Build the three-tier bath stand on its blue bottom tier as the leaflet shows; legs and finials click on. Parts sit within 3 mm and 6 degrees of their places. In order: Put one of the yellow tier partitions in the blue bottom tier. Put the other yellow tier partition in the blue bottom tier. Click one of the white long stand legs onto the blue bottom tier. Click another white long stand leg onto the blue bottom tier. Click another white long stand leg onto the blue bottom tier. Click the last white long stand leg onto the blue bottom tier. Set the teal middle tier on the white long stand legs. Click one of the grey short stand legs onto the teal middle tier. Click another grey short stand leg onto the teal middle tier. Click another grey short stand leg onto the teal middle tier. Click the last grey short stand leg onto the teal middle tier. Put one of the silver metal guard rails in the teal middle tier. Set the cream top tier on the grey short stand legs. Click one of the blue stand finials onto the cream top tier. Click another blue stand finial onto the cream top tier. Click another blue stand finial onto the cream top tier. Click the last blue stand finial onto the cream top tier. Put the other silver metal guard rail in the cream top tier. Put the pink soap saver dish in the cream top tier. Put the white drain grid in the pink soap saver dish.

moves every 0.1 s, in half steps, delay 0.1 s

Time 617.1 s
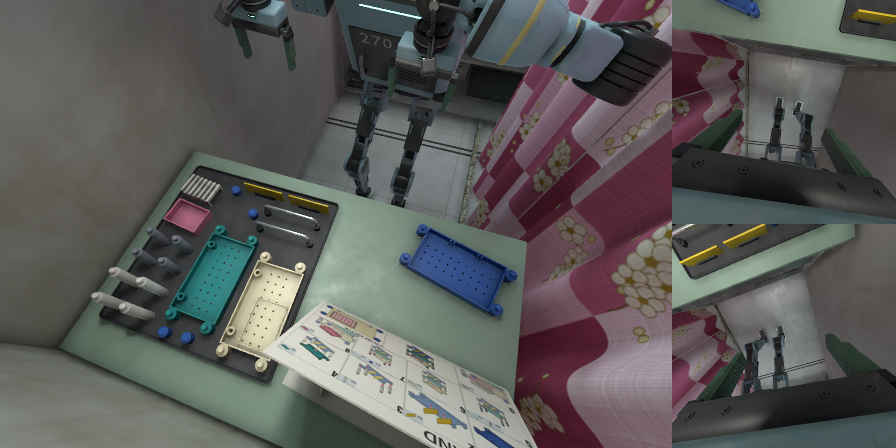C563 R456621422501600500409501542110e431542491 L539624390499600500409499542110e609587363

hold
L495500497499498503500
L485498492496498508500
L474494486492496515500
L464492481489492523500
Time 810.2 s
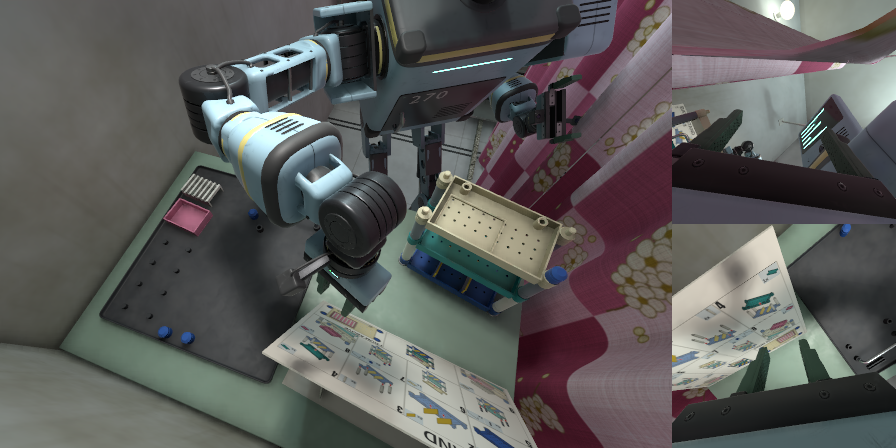C563 R490625280483597481427500568041e448586347 L625626384488419443492443582110e617670492

R393516490499498503500
R393520490497498503500
R396528491497498503500e459522535
R402544491499496503500e465520533
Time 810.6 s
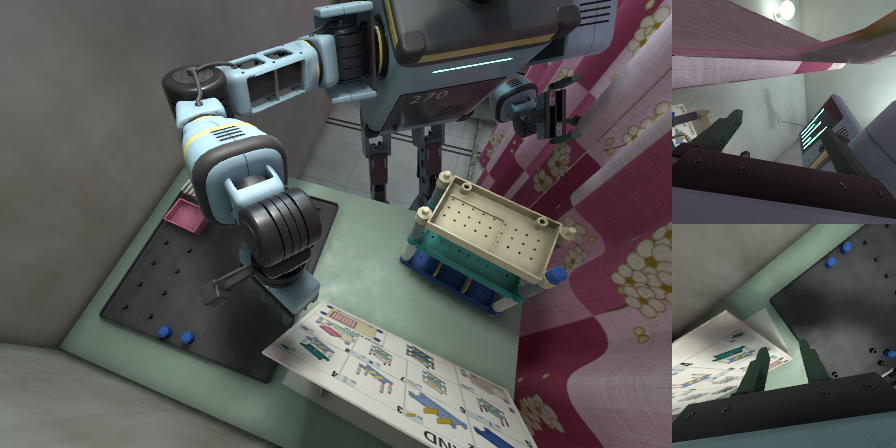C563 R466629277482596479426500567041e438591354 L625626384488419443492443582110e616670492

R410556490499496503500
R413564492497498503500
R413564493497498503500
R411564494497498503500
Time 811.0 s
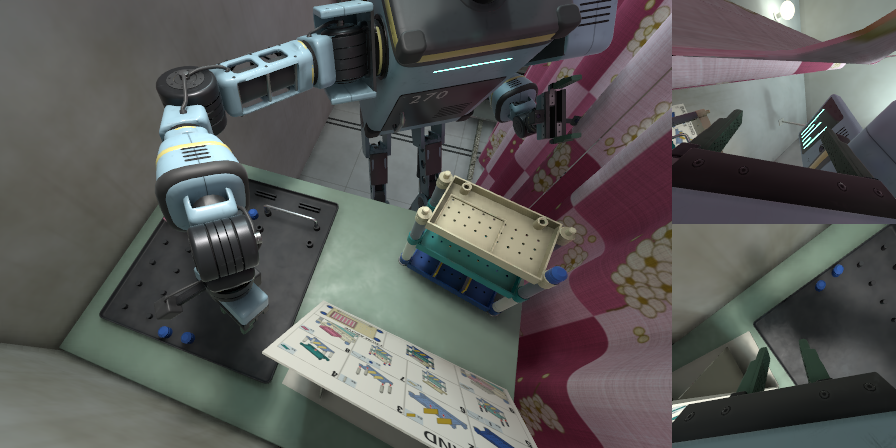C563 R447642275481596478424500565041e432597360 L625626384488419443492443582110e616670492

R413564493497498503500
R413564493
R413564492497498503500
R413564492
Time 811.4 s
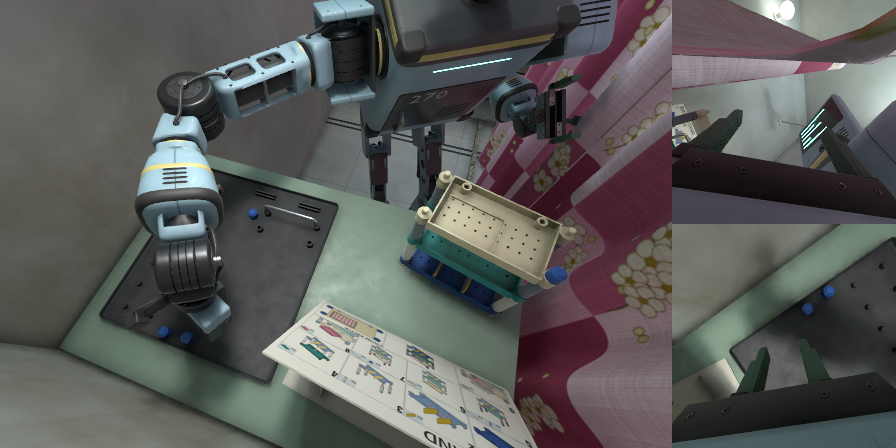C563 R428656273479595476423500564041e429603363 L625626384488419443492443582110e616670492

R415562493497498503500
R429552495
R446542495498498501500
R465532495498498501500
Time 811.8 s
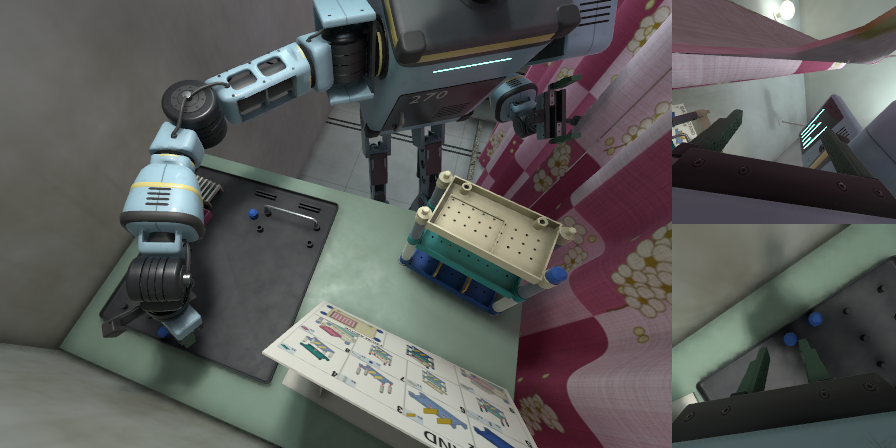C563 R413668271479594474423500563041e429607362 L625626384488419443492443582110e616670492

R478522499
R491512499
R497504499
hold
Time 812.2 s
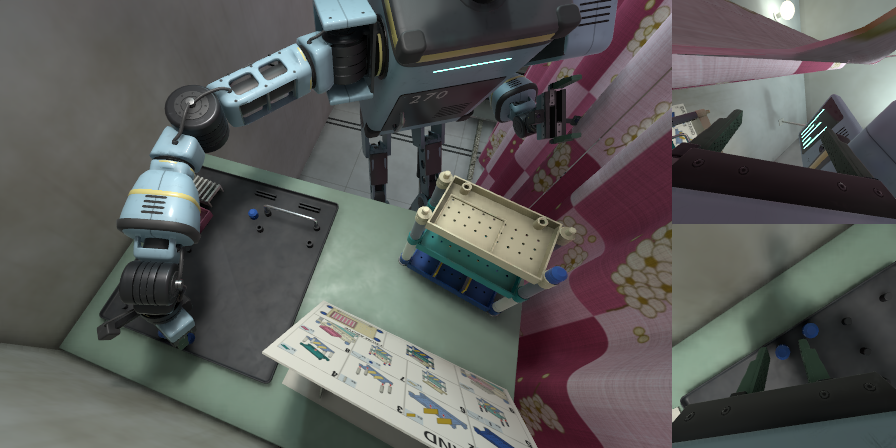C563 R410672271479594474422500563041e430608362 L625626384488419443492443582110e616670492

hold
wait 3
R509504503e499492503
R516508505499500503500
R511508502
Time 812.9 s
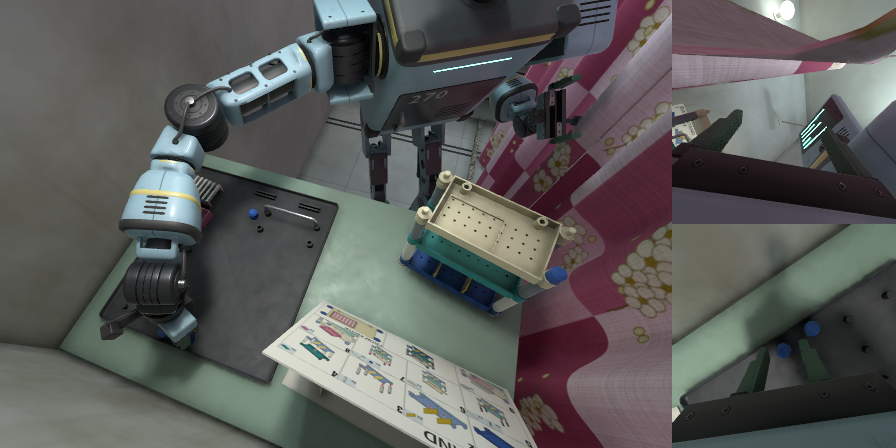C563 R412672271478594473422500563041e429607362 L625626384488419443492443582110e616670492

R503514501500500500500
R500524500
R500532500
R500526500
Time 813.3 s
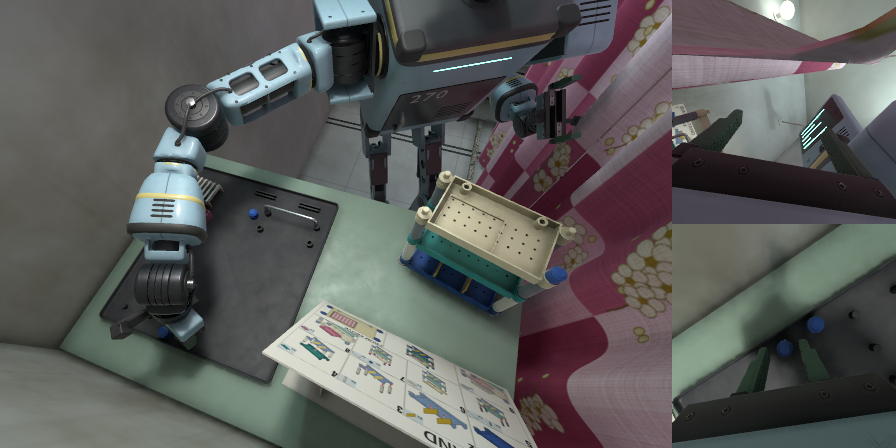C563 R412677271478594473422500563041e430608362 L625626384488419443492443582110e616670492

R500518500
R502508499
hold
hold
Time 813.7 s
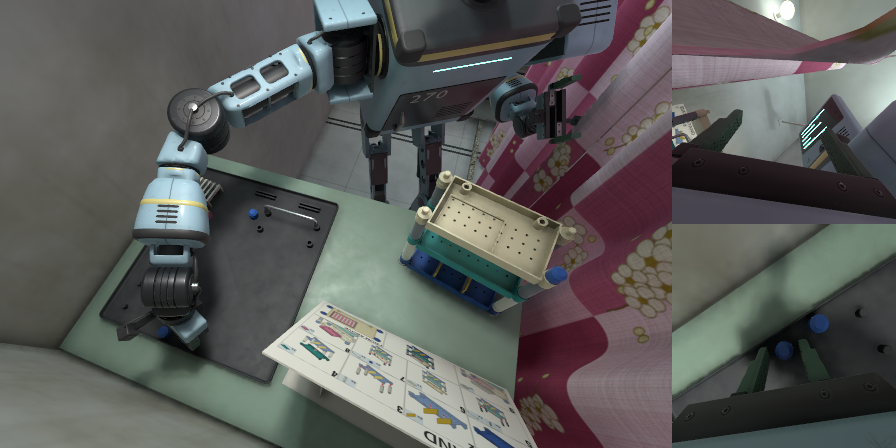C563 R412680271478594473422500563041e430609361 L625626384488419443492443582110e616670492

hold
R498500501500500500460
R498500501500500500460
R500500500500500500461
hold
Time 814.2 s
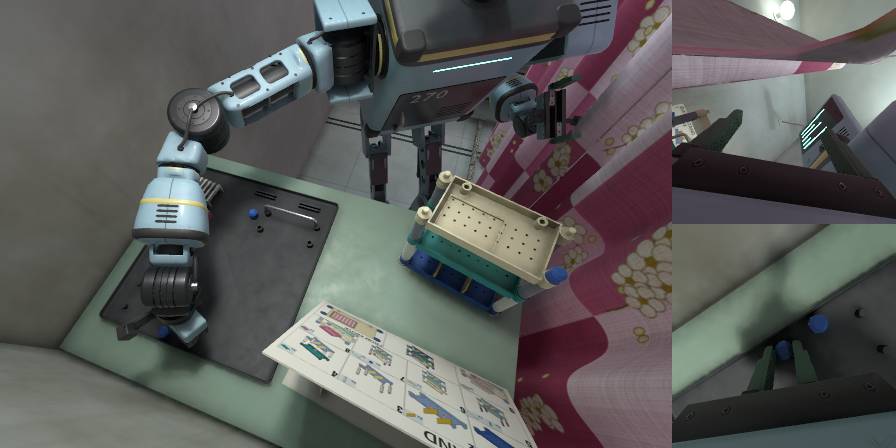C563 R412680272478594473422500563022e430609361 L625626384488419443492443582110e616670492

hold
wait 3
R502488499
R504472501
R518456504
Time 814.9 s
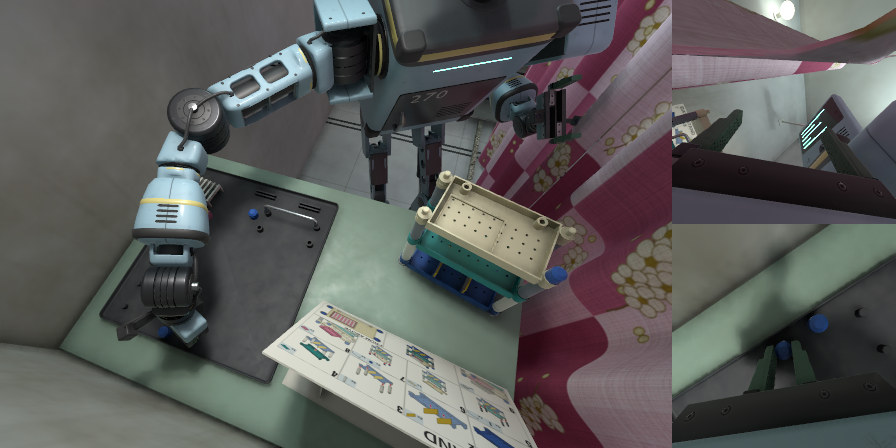C563 R412678271478594473422500563022e430608362 L625626384488419443492443582110e616670492

R539448508500498500500
R565446512500496500500
R585446515502494499500
R594446517502494499500
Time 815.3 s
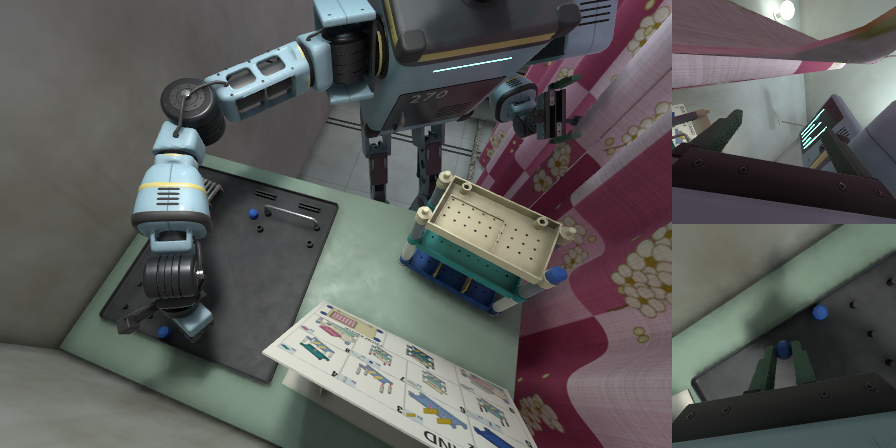C563 R423666274478594472421500561022e427605366 L625626384488419443492443582110e616670492

R596446516501496497500
R597446518501496497500e501482497
R599446517500494500500e506480492
R599450517500494500500e511480484
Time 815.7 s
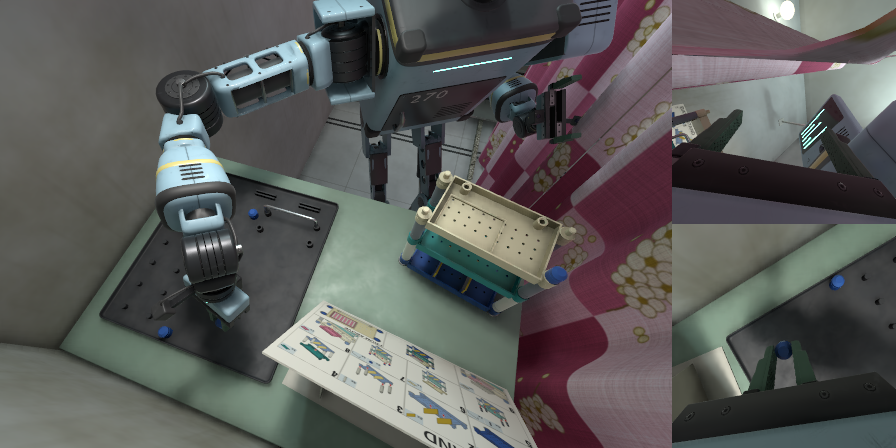C563 R443654278480594472419500558022e427602366 L625626384488419443492443582110e616670492

R601452517502494499500e516480480
R603458518501494497500e521478474
R606464519502494499500e524476471
R606466519500494500500e529472467
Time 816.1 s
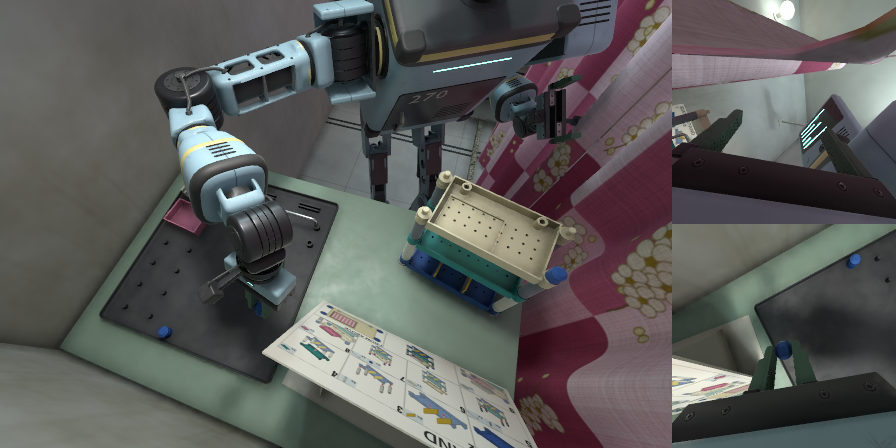C563 R465645282481594471416500554022e431597361 L625626384488419443492443582110e616670492

R606466519500494500500
R606468519501494497500
R604468520501494497500
R604466520500494500500e550466460
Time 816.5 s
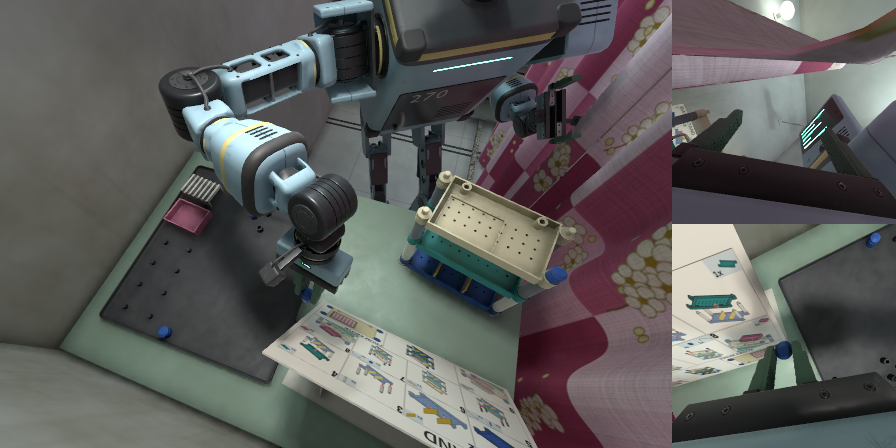C563 R488637287483594470414500550022e440592352 L625626384488419443492443582110e616670492

R606466519500494500500e556462460
R606466519500494500500e562464460
R606466519500494500500e566464463
R604466520502494499500
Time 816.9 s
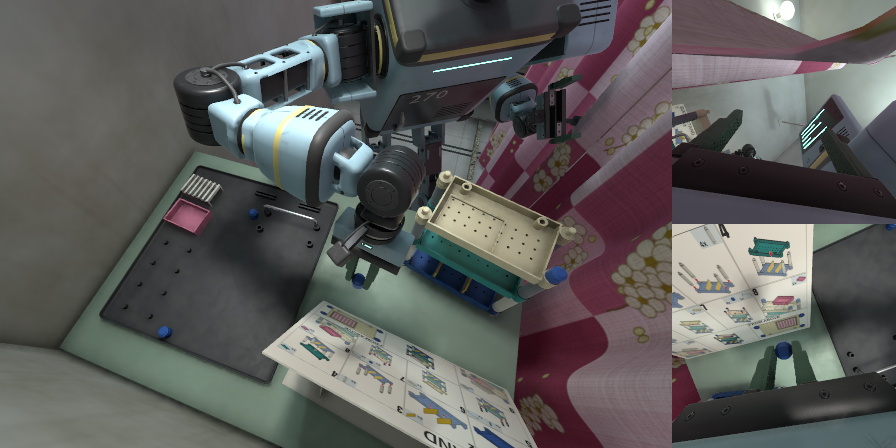C563 R511630292483594469411499546022e453584344 L625626384488419443492443582110e616670492

R606466519501494497500
R606466519499494498500
R604466520498494501500
R604466520500494500500e587468481
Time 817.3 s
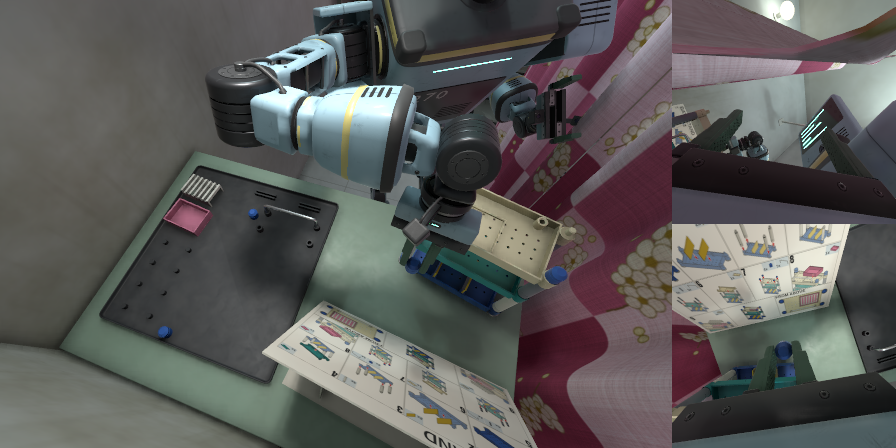C563 R533623296485594469410500543022e470577337 L625626384488419443492443582110e616670492

R606470519500494500500e590468486
R608476520500494500500
R608484520499494498500
R608488520499492498500
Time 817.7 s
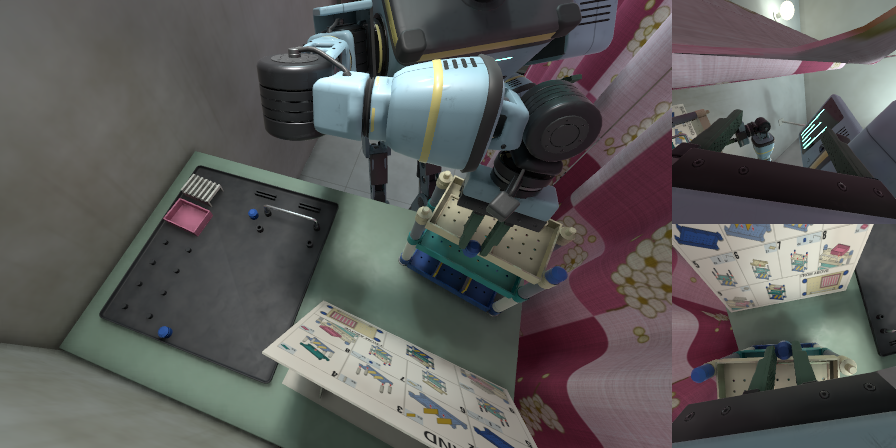C563 R557617301486594469408499539022e491572334 L625626384488419443492443582110e616670492

R608488520499492498500
R610488520498494501500
R606490521498494501500
R591492518499494498500e585494520
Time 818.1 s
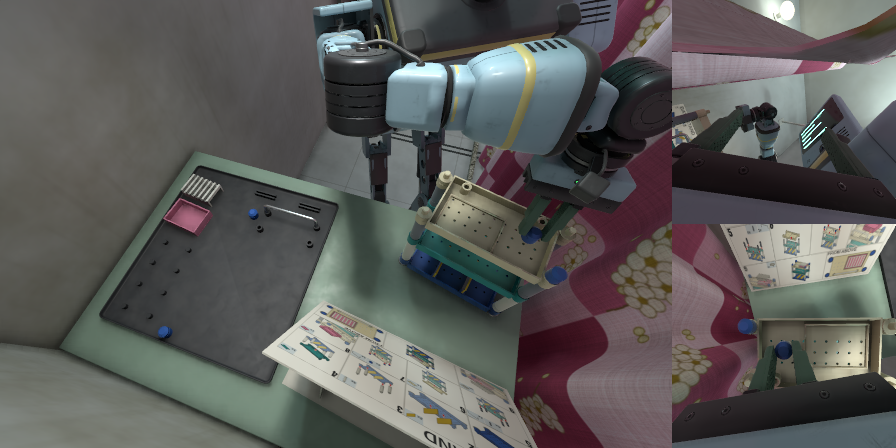C563 R580615306488594468406499534022e513571336 L625626384488419443492443582110e616670492

R570496514499496498500
R547500509
R532504506500498500500
R515506501500498500500
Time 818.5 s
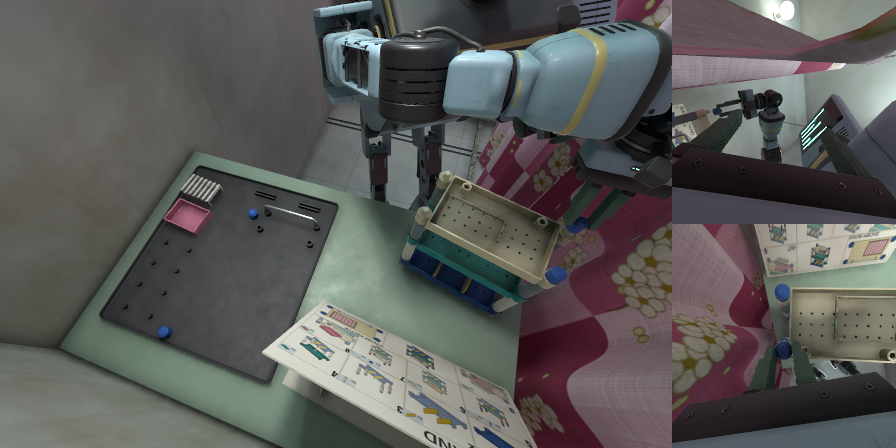C563 R594614309489594468405500532022e524571339 L625626384488419443492443582110e616670492

R506502500
hold
hold
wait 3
R496508499497500499500
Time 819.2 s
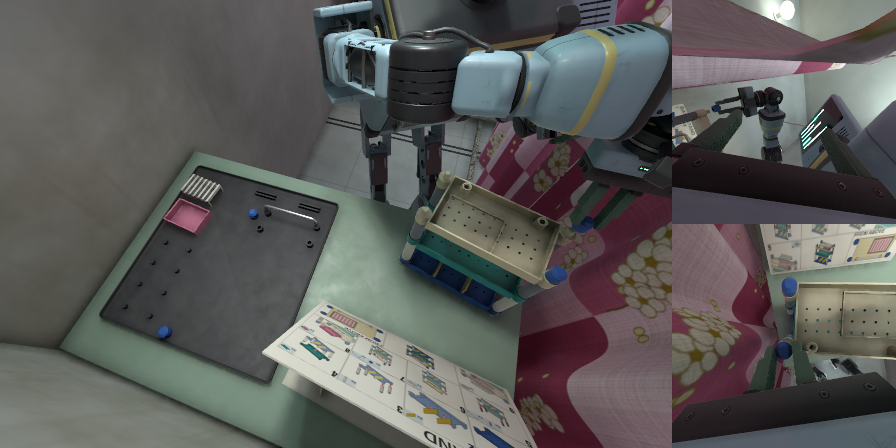C563 R595615309489594468405500531022e525571339 L625626384488419443492443582110e616670492

R493516498
R495520497
R498522501
R501524502
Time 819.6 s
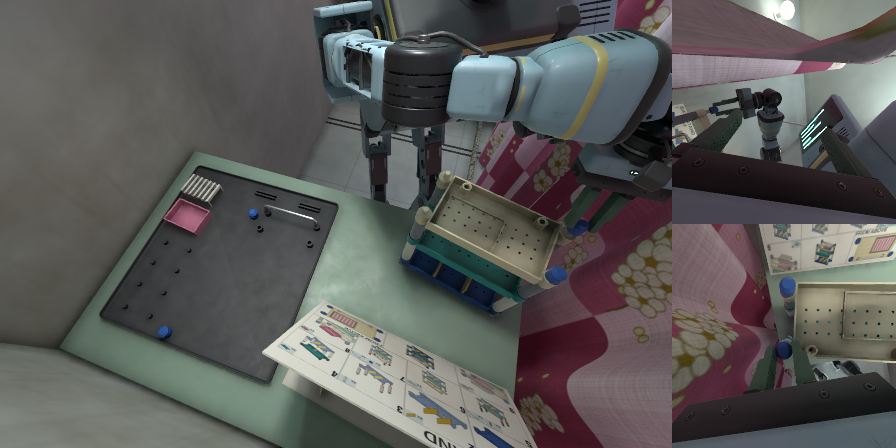C563 R594618309490594467405501531022e523573338 L625626384488419443492443582110e616670492

R500528500
R500528500
R500530500
R500532500
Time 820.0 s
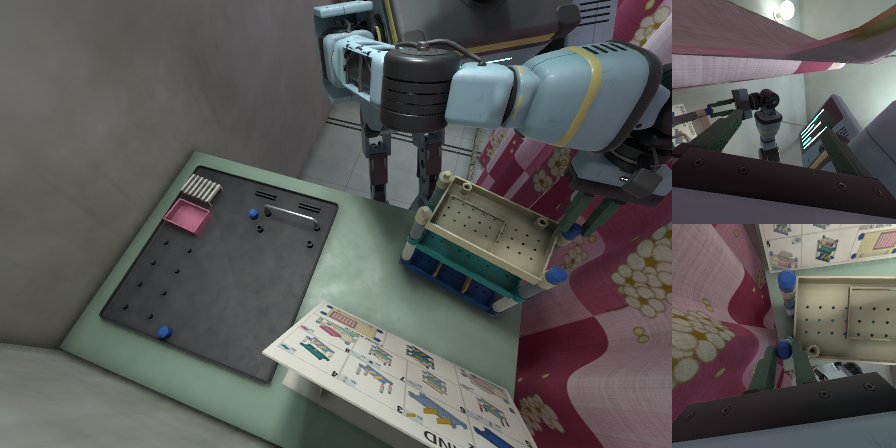C563 R595621309490593465405501531022e523574337 L625626384488419443492444582110e616670492

R499528498504500501500
R497516499
R497506499
R500504500
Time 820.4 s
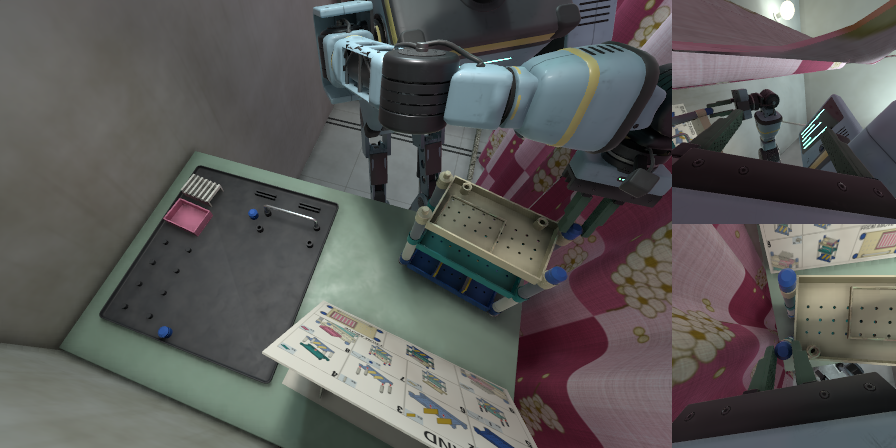C563 R595621309490593465405502531022e523574337 L625626384488419443492443582110e616670492

hold
hold
hold
R500500500500500500500
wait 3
R500500500500500500520
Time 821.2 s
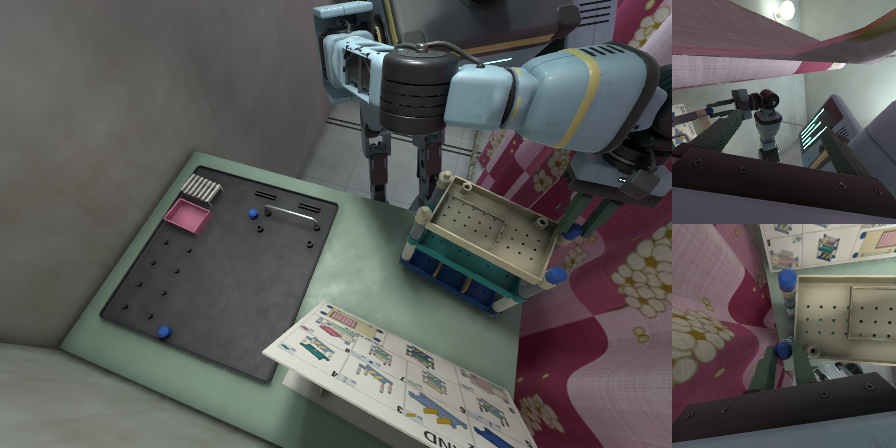C563 R595621309490593466405501531022e523574337 L625626384488419443492443582110e616670492

hold
R497502499503500501500
hold
R500496500
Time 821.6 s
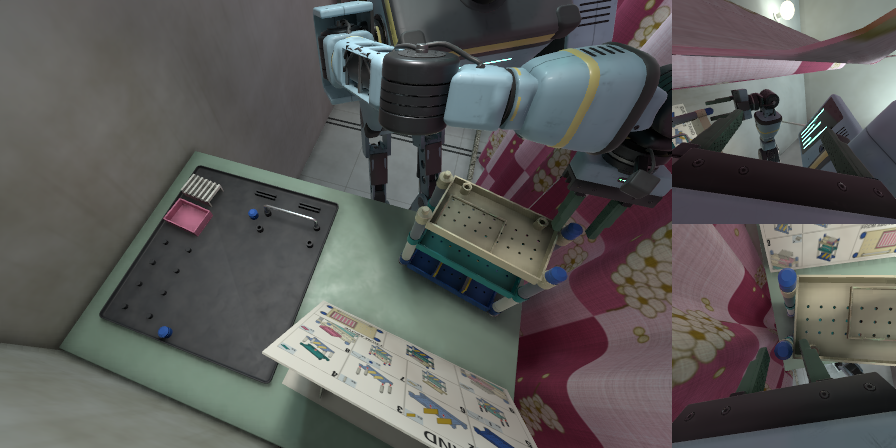C563 R594622309490594467405501531042e523574337 L625626384488419443492443582110e616670492

R500488500
R496476501500502500500
R487462504500504500500
R465462510501512497500
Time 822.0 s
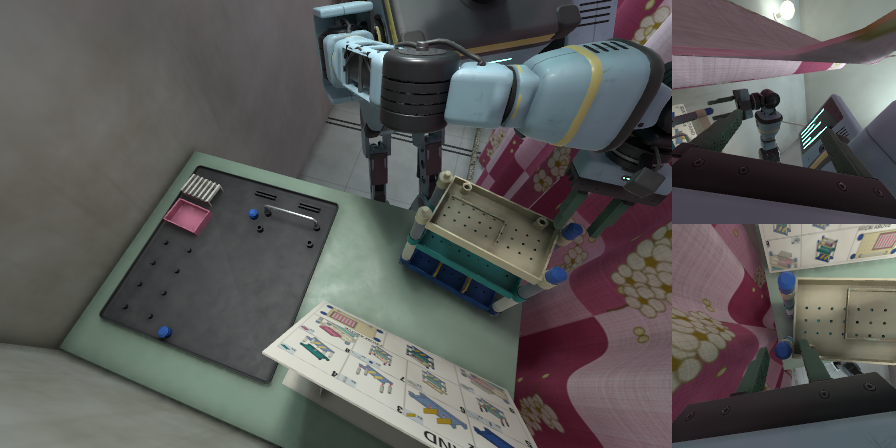C563 R594618309490594467405501532042e522572338 L625626384488419443492443582110e616670492

R428478518504522499500
R401494525504530499500
R391504528504534499500
R392506530506536498500
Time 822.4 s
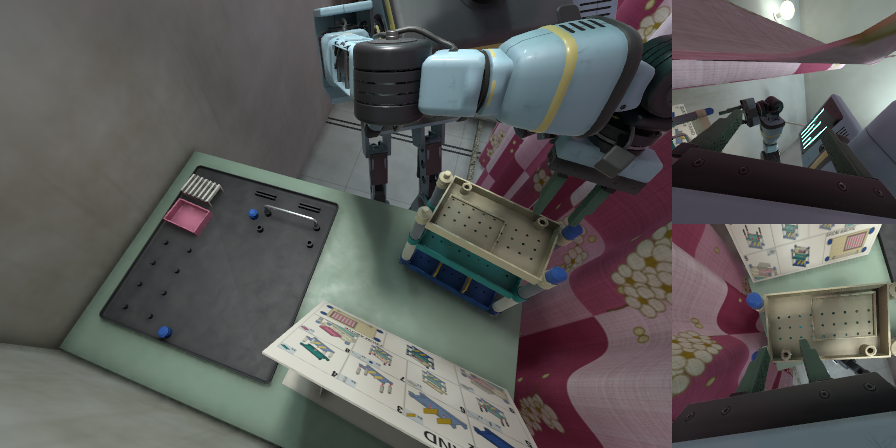C563 R577614313485594470412501548042e506569336 L625626384488419443492443582110e617670492

R392506530506536498500e403496501
R392508530506534498500e404494509
R390508531506534498500
R392508530504536499500
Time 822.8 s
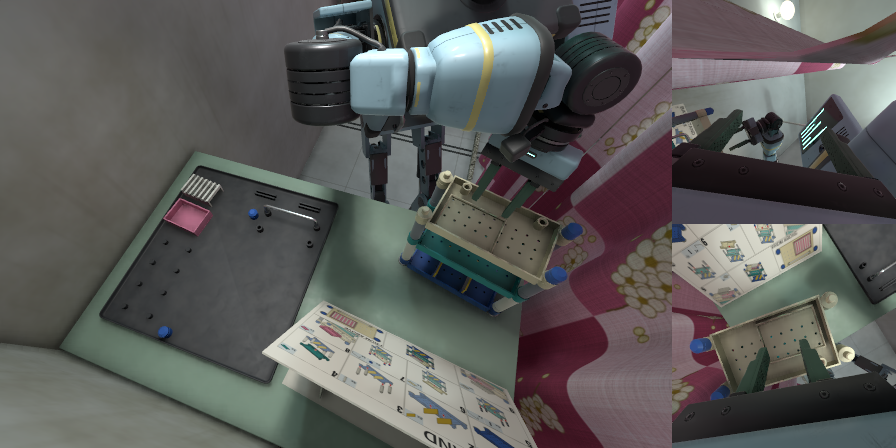C563 R554615319481596478427501568042e485568338 L625626384488419443492443582110e617670492

R392508530504536499500
R394512530505536496500
R394518530505534496500e401520533
R396528529504534499500e405524538
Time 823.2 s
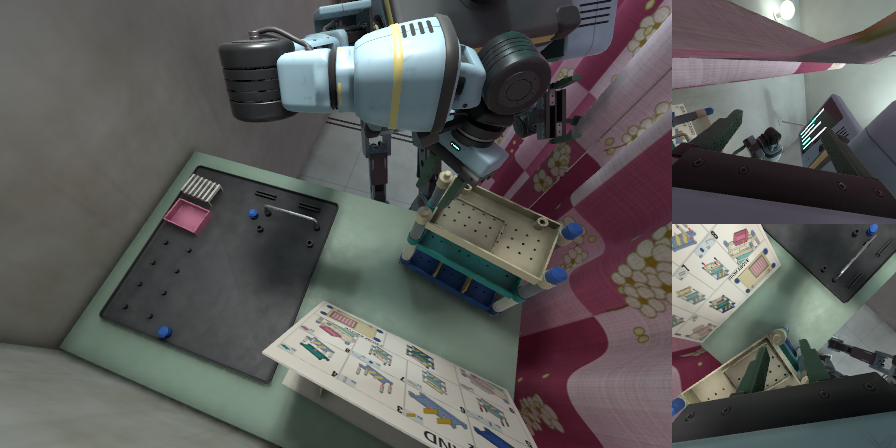C563 R531617325478597485448501585042e463572343 L625626384488419443492443582110e617670492

R402540529503532497500e410536539
R406550528503530497500e413546542
R407552525501530497500
R407554525501530497500
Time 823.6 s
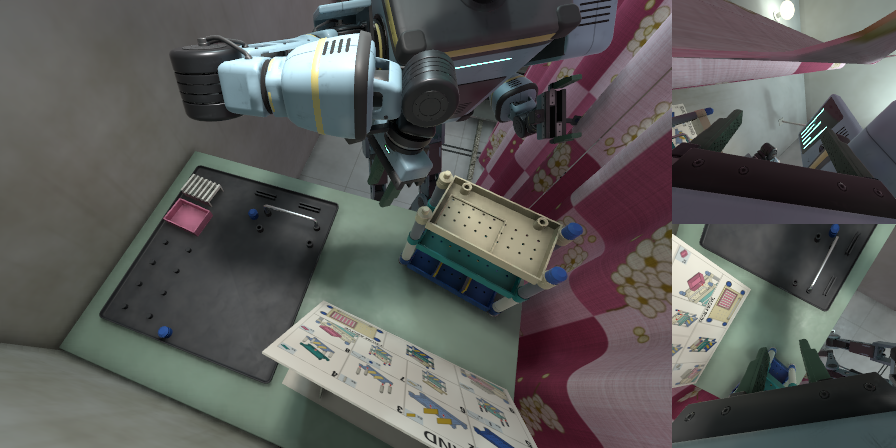C563 R509626331478597492469501595042e443581353 L625626384488419443492443582110e617670492

R408552527503530497500
R408552527503530497500
R409552524501530497500
R409552524499530498500
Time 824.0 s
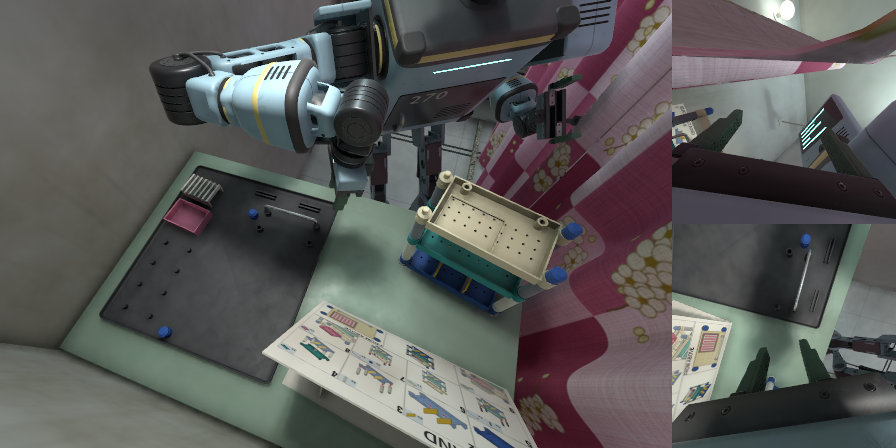C563 R489638336480598498491500600042e427596368 L625626384488419443492443582110e617670492

R407554525501530497500
R407554525501530497500
R407552525499530498500
R409550524499530498500
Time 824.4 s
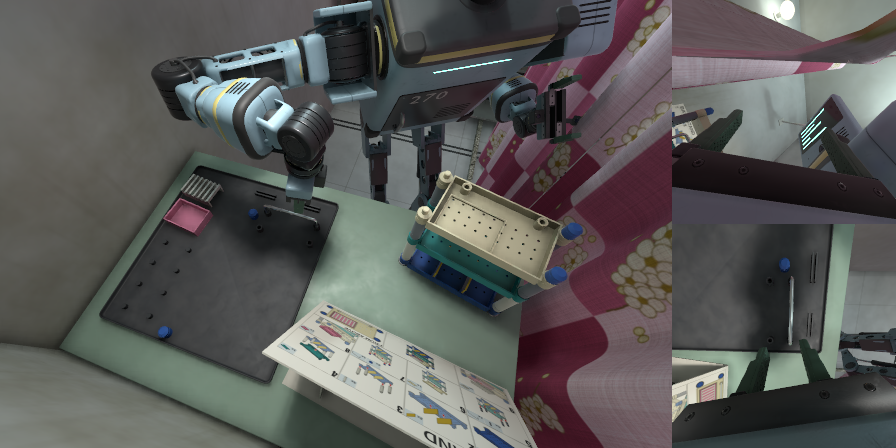C563 R469649341482598503515500599042e417610389 L625626384488419443492443582110e617670492

R409552524499530498500e488554597
R409554524499530498500e492538596
R409554524499530496500e497510592
R417552524499526498500e500492576
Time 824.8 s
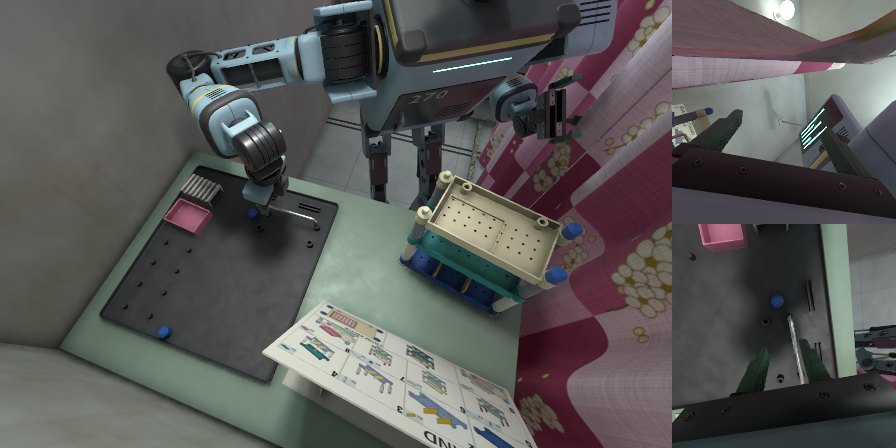C563 R449661346486599506537499593042e416618410 L625626384488419443492443582110e617670492

R440550516497518499500e503496554
R463548508498512501500
R482538504
R496524501
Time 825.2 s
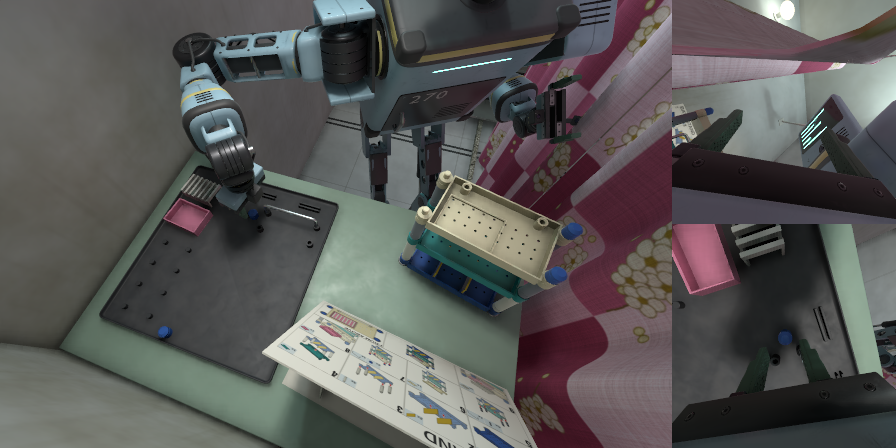C563 R437671349488599507548500587042e416617418 L625626384488419443492443582110e616670492

R500512500
hold
hold
hold
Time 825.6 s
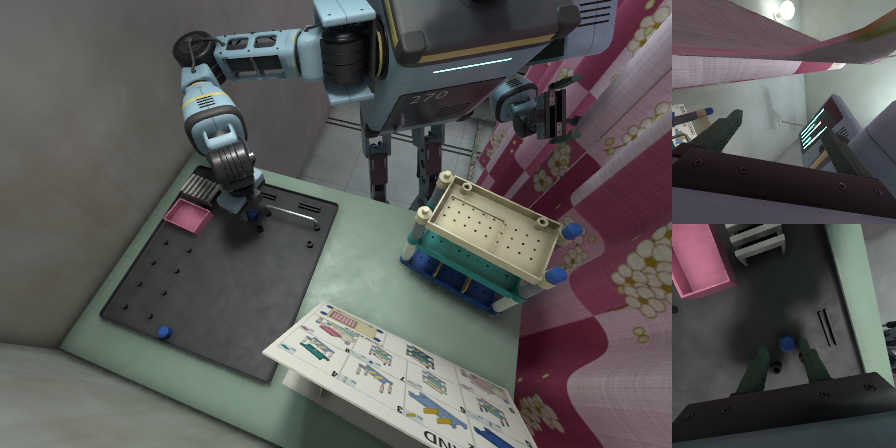C563 R437674349488599507548500588042e416617418 L625626384488419443492443582110e616670492

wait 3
R499510504
R501520508
R501528508
R499532504
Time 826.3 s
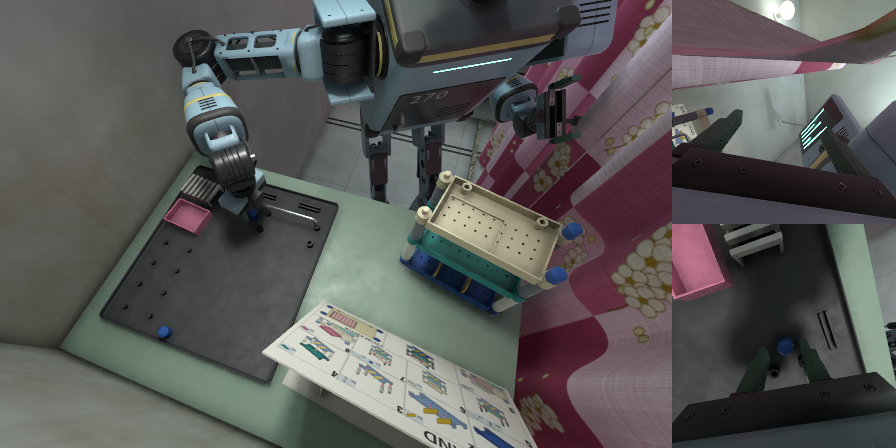C563 R437677351488599507548500588042e416617419 L625626384488419443492443582110e616670492

R500528500
R500520500
R500510500
hold
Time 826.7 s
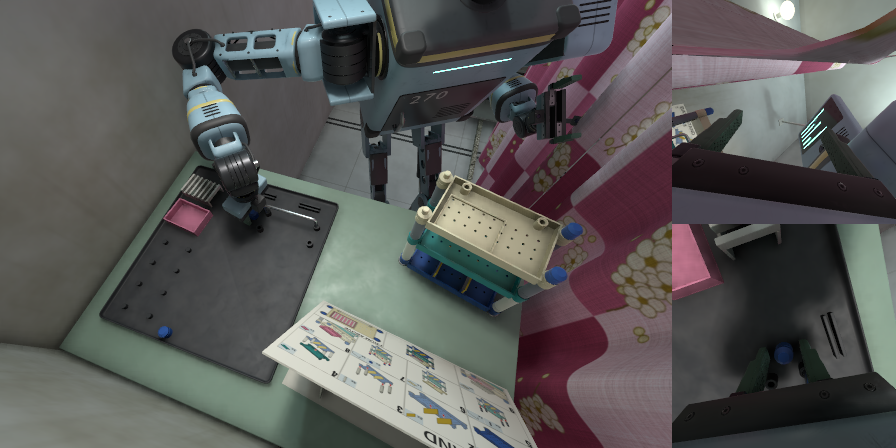C563 R437682351488599507548500588042e416616419 L625626384488419443492443582110e616670492

hold
R500500500500500500460
R500500500500500500460
R500500500500500500464
hold
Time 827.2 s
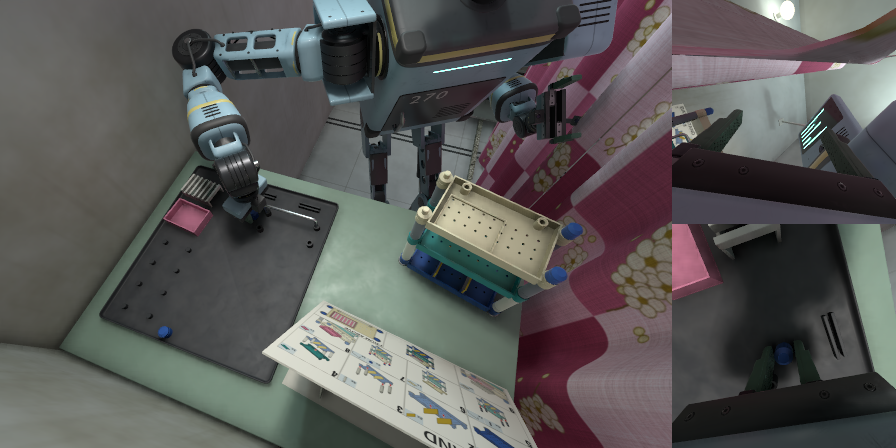C563 R437682351488599507548500588023e416616419 L625626384488419443492443582110e616670492

hold
hold
R500486500e501508504
R500470500e501508504
R502450499e499504504
